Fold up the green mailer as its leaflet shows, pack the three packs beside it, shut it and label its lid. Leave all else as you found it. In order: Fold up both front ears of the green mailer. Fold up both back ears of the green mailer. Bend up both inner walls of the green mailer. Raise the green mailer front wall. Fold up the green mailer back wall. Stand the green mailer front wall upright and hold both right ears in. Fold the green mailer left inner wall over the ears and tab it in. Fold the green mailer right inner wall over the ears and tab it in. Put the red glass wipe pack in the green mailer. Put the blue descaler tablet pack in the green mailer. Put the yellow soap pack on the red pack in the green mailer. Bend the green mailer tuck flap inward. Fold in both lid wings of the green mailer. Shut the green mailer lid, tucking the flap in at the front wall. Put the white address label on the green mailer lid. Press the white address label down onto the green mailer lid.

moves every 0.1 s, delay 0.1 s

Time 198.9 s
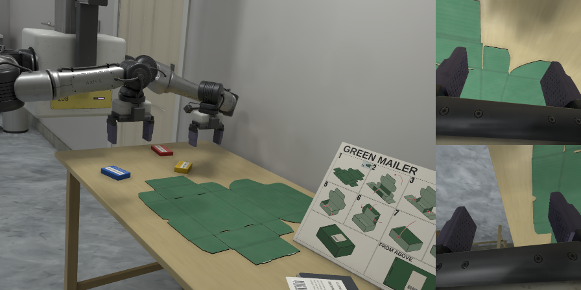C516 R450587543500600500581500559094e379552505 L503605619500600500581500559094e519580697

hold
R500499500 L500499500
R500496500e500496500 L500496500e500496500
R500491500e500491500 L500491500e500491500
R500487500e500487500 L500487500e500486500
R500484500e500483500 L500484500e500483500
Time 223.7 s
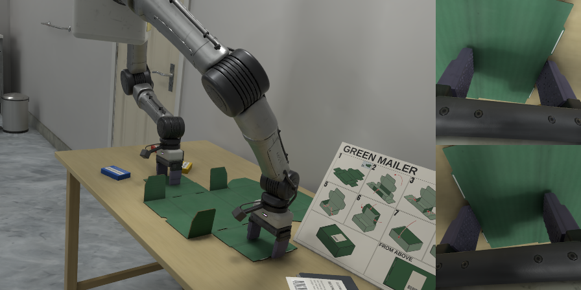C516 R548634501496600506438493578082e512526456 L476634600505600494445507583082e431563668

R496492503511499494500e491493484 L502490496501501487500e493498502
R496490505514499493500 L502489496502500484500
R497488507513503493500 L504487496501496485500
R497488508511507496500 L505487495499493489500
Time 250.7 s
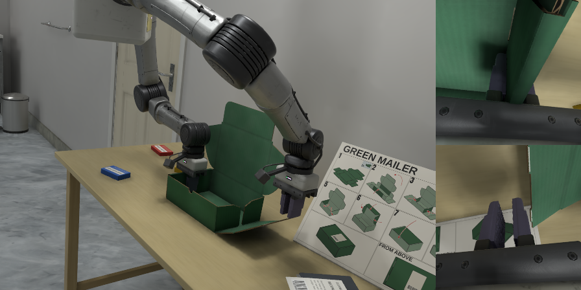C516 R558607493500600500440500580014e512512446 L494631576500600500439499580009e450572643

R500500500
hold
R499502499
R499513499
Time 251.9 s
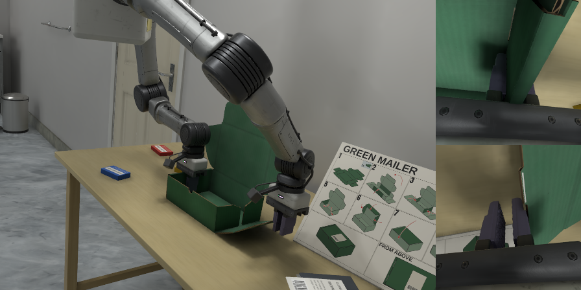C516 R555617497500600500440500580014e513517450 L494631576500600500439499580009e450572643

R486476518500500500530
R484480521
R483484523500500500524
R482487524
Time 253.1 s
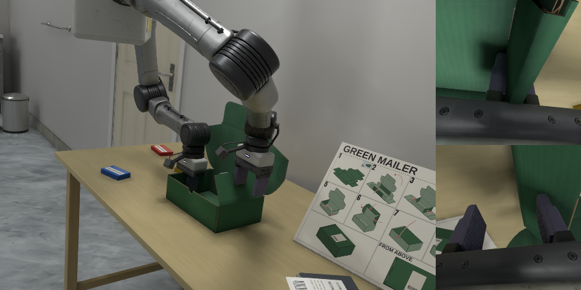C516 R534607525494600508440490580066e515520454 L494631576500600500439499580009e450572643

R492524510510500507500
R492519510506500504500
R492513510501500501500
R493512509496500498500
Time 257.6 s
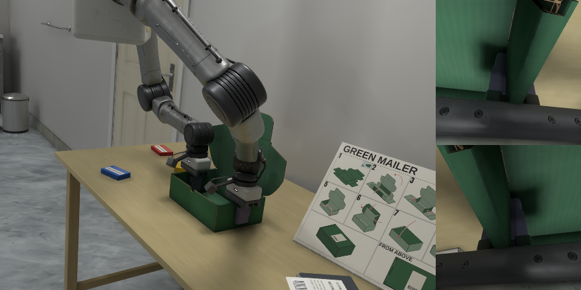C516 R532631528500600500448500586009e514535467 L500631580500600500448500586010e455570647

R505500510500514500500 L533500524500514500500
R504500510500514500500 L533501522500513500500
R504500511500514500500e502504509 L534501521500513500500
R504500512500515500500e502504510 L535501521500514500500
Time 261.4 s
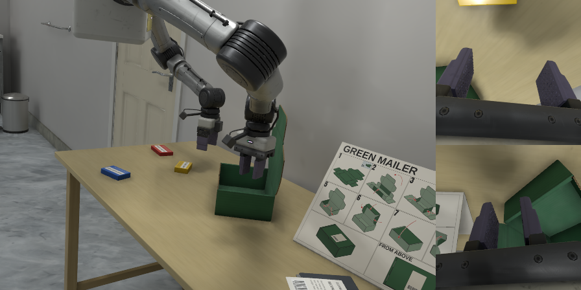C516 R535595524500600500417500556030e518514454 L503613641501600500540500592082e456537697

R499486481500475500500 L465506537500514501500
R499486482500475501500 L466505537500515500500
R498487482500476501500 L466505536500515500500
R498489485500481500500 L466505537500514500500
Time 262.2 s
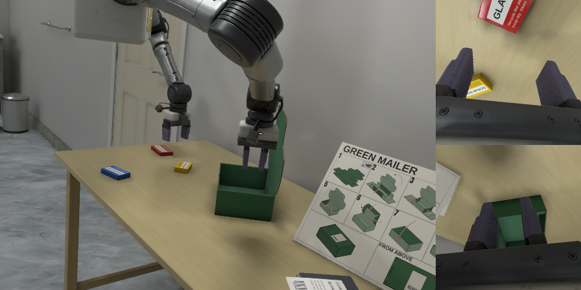C516 R534587512500600500400500505030e513502443 L470618675500600500577500564082e436508714

L467505535500514500500
L473504529501511500500
L480503521501508500500
L490501510500504500500
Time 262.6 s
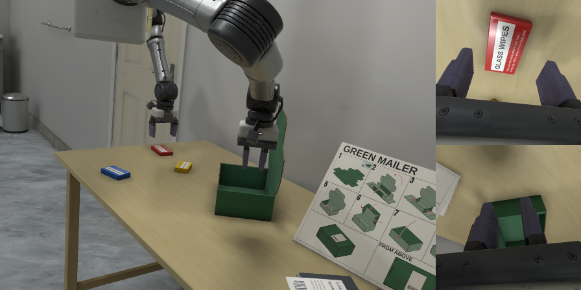C516 R534587512500600500400500505030e513502443 L459619686500600500586500550082e433502715

R500500500 L497500503
hold
hold
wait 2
L501501499
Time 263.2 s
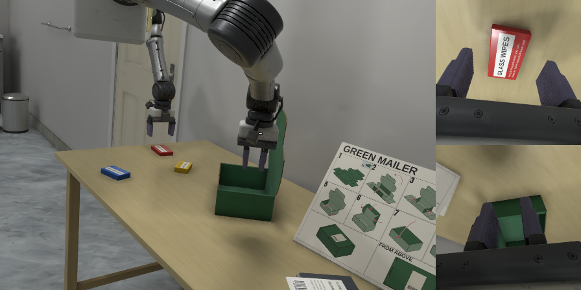C516 R534587512500600500400500505030e513502443 L457619688500600500587500549082e433500715

hold
L501500500
hold
hold
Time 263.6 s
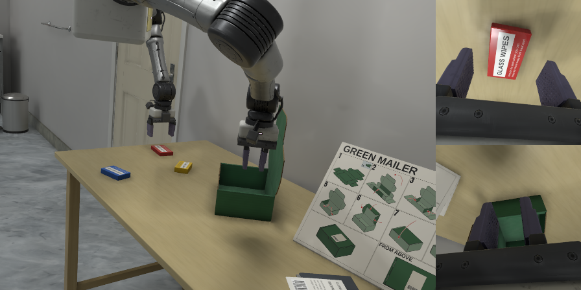C516 R534587512500600500400500505030e513502443 L457620688500600500587500549082e433500715

L502507495500500500497
L505514490
L506520486
L506522486
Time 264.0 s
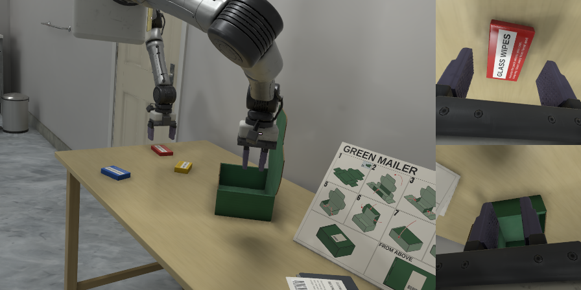C516 R534587512500600500400500505030e513502443 L459625684500600500587500549079e434507714

L504522491500500500497
L502519497
L500515499500500500497
L500510500
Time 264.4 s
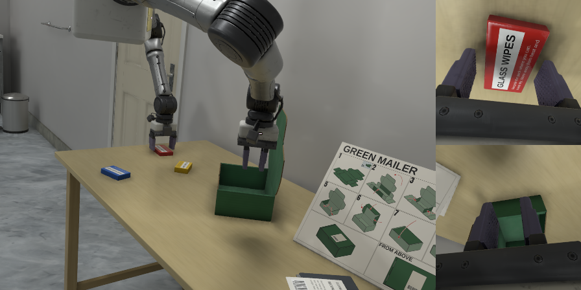C516 R534587512500600500400500505030e513502443 L460634682500600500587500549073e435515711

L500505500500500500497
hold
L500500500500500500497
hold
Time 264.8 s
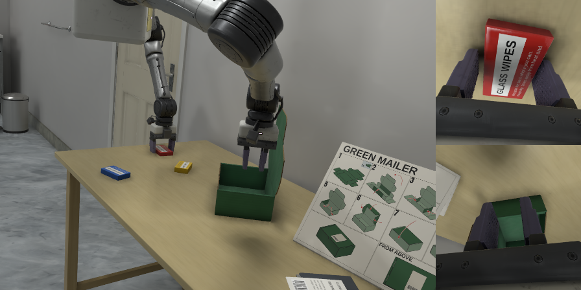C516 R534587512500600500400500505030e513502443 L460635682500600500587500549067e435516710

L500500500500501500497
hold
L500500500500500500497
hold
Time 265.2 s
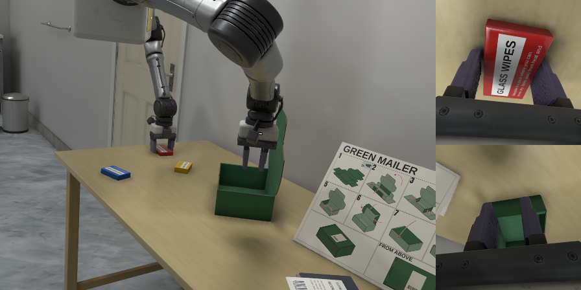C516 R534587512500600500400500505030e513502443 L460635682500600500588500548061e435516710

L500500500500500500497
hold
L500500500500500500497
hold
L500500500500500500497
L500500500500500500497
L500500500500500500497
L500500500500500500497
L500500500500500500497
L500500500500500500497
L500498500500500500497
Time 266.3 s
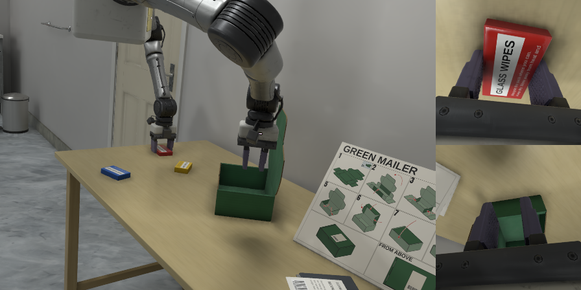C516 R534587512500600500400500505030e513502443 L460635682500600500588500548057e435516710

L500491500500500500497
L501483498500499500497
L509478489500496500497
L518476477500492500497
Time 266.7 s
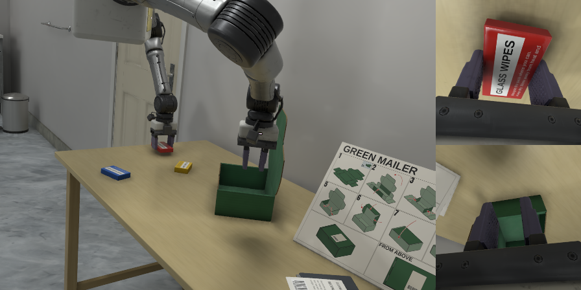C516 R534587512500600500400500505030e513502443 L461630681500600500587500549057e434513712

L526479467500489500497
L530483463500487500497
L530484461500487500497e514517493
L530484461500487500497
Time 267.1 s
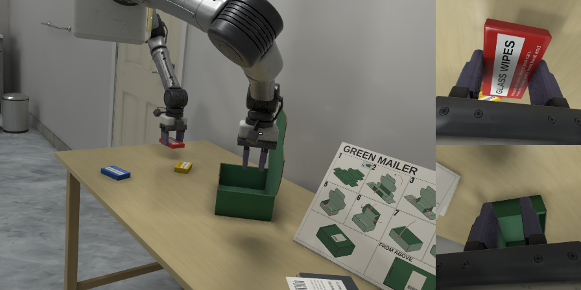C516 R534587512500600500400500505030e513502443 L474620664500600500576500565057e439516711

L531484462500487500497
L530484461500487500497
L530485461500487500497
L531487461500487500497
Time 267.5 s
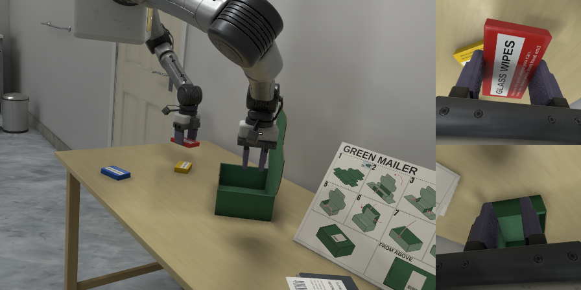C516 R534587512500600500400500505030e513502443 L488613648500600500561500579057e446527705

L531491460499488500497
L531495460499489500497
L531498460500489500497
L532500460500489500497
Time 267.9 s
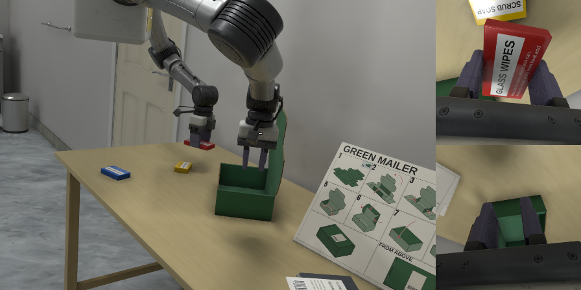C516 R534587512500600500400500505030e513502443 L502610631500600500546500589057e456540694

L532500460500489500497
L531500460500489499497
L531500460500490499497e528519463
L531500459500490500497
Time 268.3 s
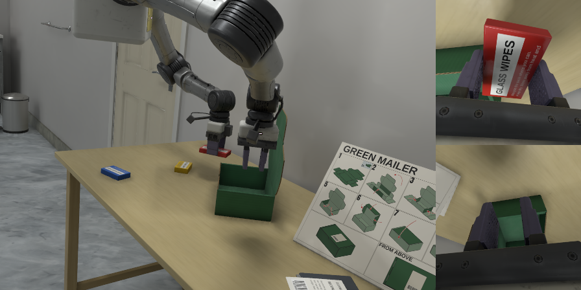C516 R534587512500600500400500505030e513502443 L515610615500600500532500595057e465549682

L532499460500489500497
L532500460500489500497
L531500460500489500500
L530499461500490499500
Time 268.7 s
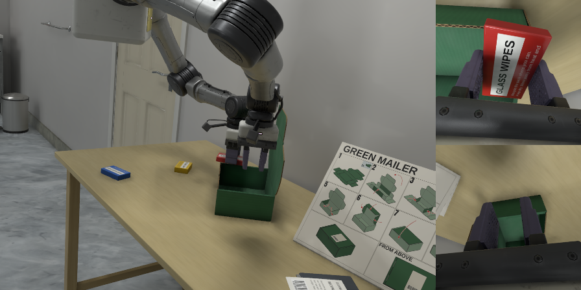C516 R534587512500600500400500505030e513502443 L529611598499600500516500599057e477556664

L525499469500492499500
L517500478500494500500
L509500489500497500497
L502500497500499499497
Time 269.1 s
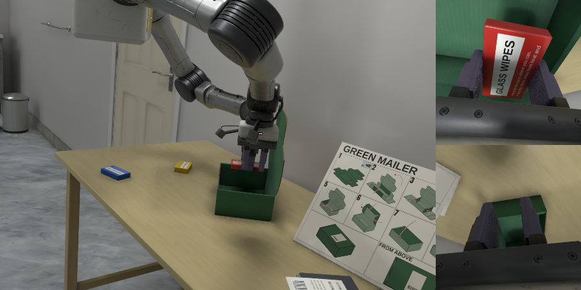C516 R534586512500600500400500505030e513502443 L539610585500600500505500600057e487558647

L500500500500500499497
L499500500500500500497
L500501500499500500497
L500508500499500500497
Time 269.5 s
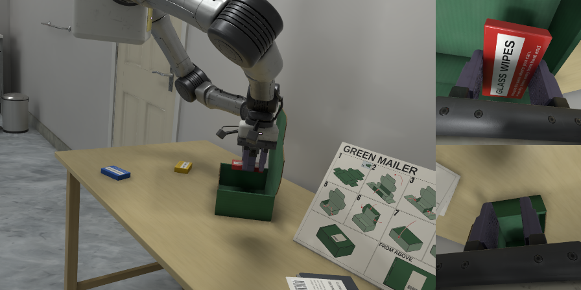C516 R534587512500600500400500505030e513502443 L539610585500600500504500600057e486558647

L500517501
L500525500
L500529500
L500531500
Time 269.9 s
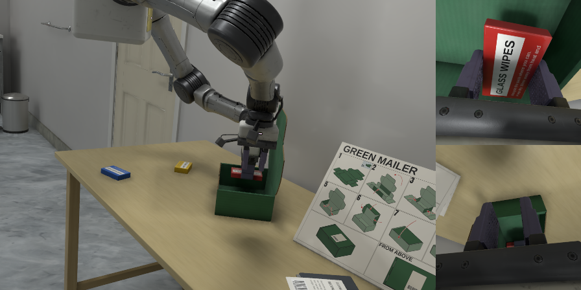C516 R534587512500600500400500505030e513502443 L539621585500600500504500600057e485559645

L500530500e500502490
L499526500
L500519500
L500513500
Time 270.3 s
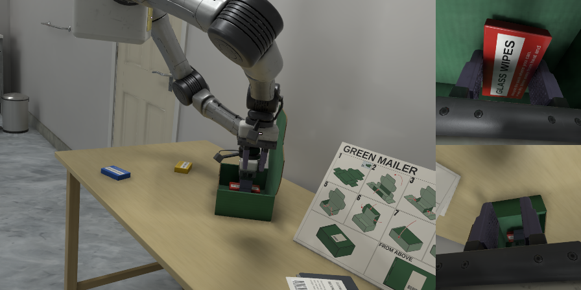C516 R534586512500600500400500505030e513502443 L539631585500600500504500600057e485560641

L500507500501500500510
L500503500501500500509
L500501500500500500500
hold
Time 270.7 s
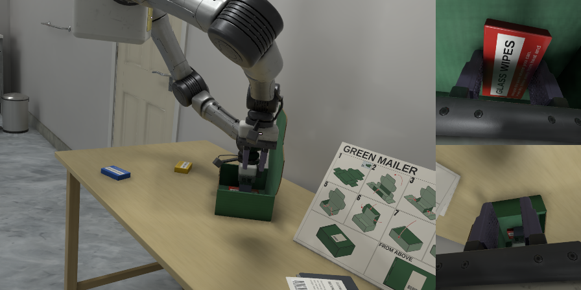C516 R534587512500600500400500505030e513502443 L539634585500600500504500600059e484561639

hold
hold
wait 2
L500486500
L500472500
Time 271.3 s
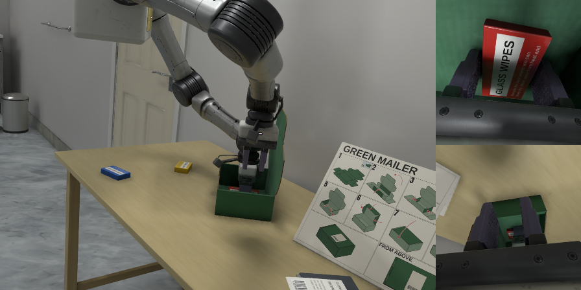C516 R534587512500600500400500505030e513502443 L539634585500600500504500600066e484560640

L501460501
L498454501
L484460503500502500500
L468471506500504500512e489499526
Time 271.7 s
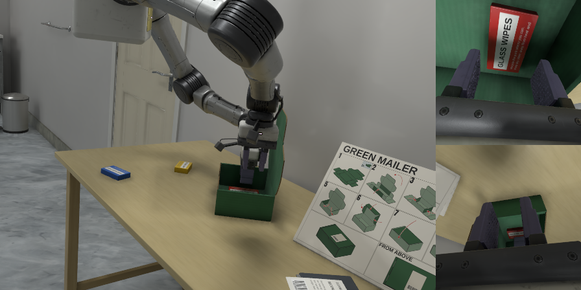C516 R534586512500600500400500505030e513502443 L538615585501600500505500600066e484559648

L456486509500505501500
L451496511500506501500
L448501510500506501500
L448501510500506501500
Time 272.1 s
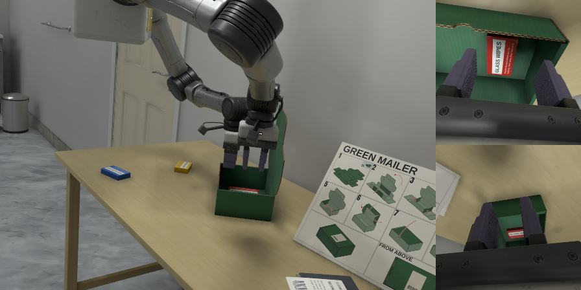C516 R534586512500600500400500505030e513502443 L519610589500600500513500599078e473560659

L450502510500507500500
L450503511500508500500
L449505510500508501500e475497521
L450506510500508501500e476496520
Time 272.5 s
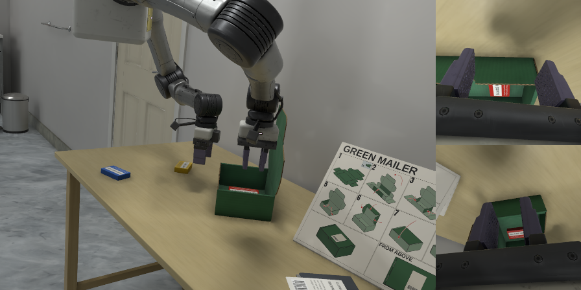C516 R534587512500600500400500505030e513502443 L496611593500600500524500597078e461560669

L451506510500508500500e475496518
L450506511500509500500
L450506511500509500500
L450506510500509500500
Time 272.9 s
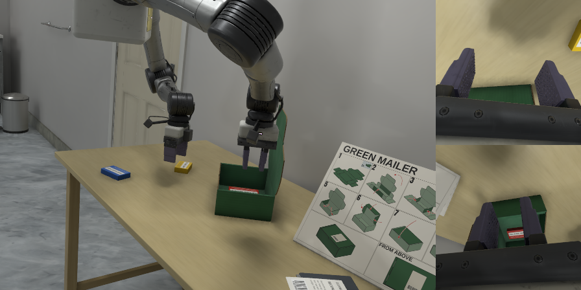C516 R534587512500600500400500505030e513502443 L474613597500600500536500593078e449558676

L450506510500509500500
L450506510500508501500e478493513
Re502497501 L450506510500508501500e479493511
L451506511500509500500e477492510
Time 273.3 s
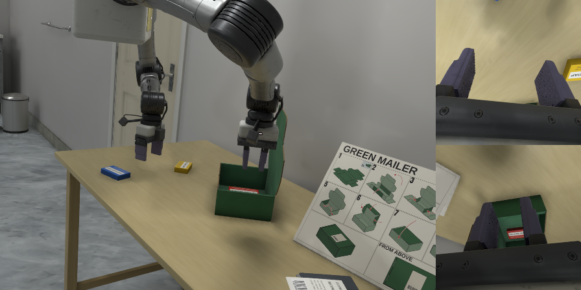C516 R534587512500600500400500505030e514502443 L452616601500600500548500588078e438555682

L450506511500509500500e477492509
L452506510500508500500e479493507
L461505508500507500500
L473503505500505500500
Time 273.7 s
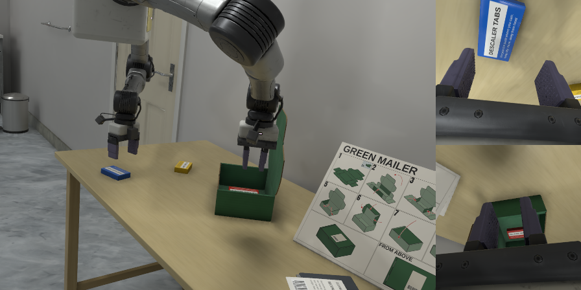C516 R534587512500600500400500505030e514501443 L430619605500600500559500581078e429552685

L486502503
hold
hold
hold
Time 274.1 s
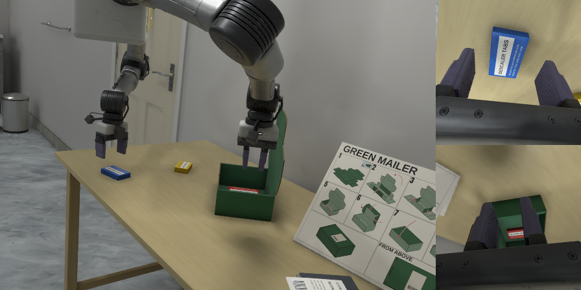C516 R534587512500600500400500505030e514501443 L425619606500600500562500579078e427551685

L504507496500500500497
L508514492500500500497
L511520489
L511523490
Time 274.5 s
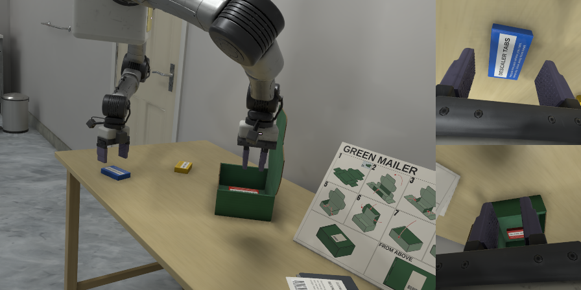C516 R534587512500600500400500505030e514501443 L428625604500600500562500579078e429554682

L508522494
L504519497500500500497
L500515499
L499511500500500500497e504502497
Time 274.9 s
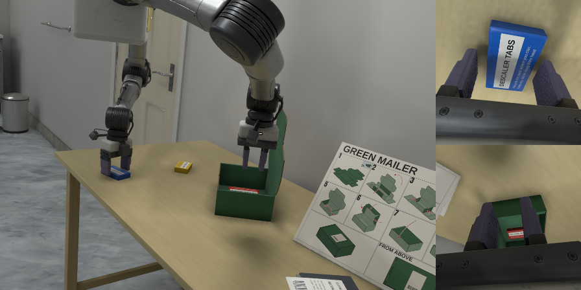C516 R534587512500600500400500505030e514501443 L430633602500600500562500579072e430557678

hold
L501501500500500500497
L500500500
L500500500500500500497
